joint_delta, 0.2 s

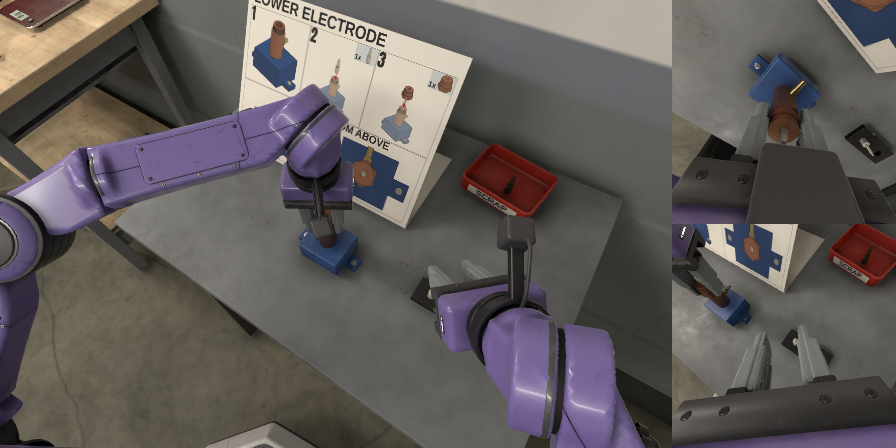R joints 131 68 80 115 84 78 -8, 513 -198 182, 56 41 -72, 59 -81 0, 31. L joints 128 4 60 60 100 109 -145, 555 10 103, 0 0 -100, 39 -92 0, 34. Torso joints 563. Base. Camera 293 -186 636, 43 29 -86, 46 -89 -7

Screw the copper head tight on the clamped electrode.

R500499500500500500501500 L500501500500499500496466 B500500500
